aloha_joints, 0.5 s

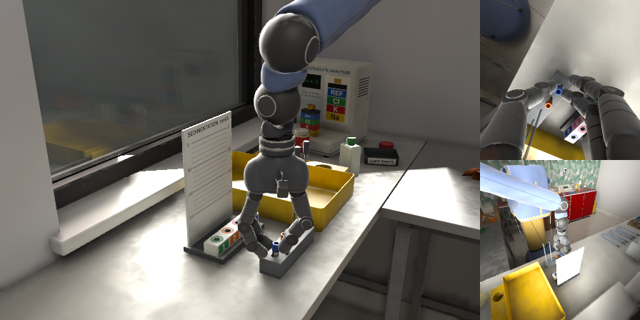R joints 108 17 -117 108 -65 11 146, 696 8 66, -1 0 -100, 84 54 -1, 13, tips 0 -17 178, 15 25 178, -15 12 179. Torso joints 617. Camera 357 650 500, 51 -79 -35, -84 -54 -1
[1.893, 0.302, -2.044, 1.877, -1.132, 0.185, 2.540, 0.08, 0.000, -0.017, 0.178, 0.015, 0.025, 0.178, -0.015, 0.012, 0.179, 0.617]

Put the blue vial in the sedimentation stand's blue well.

[1.916, 0.310, -2.026, 1.884, -1.151, 0.210, 2.541, 0.00, 0.000, -0.010, 0.175, 0.015, 0.025, 0.179, -0.015, 0.004, 0.176, 0.617]
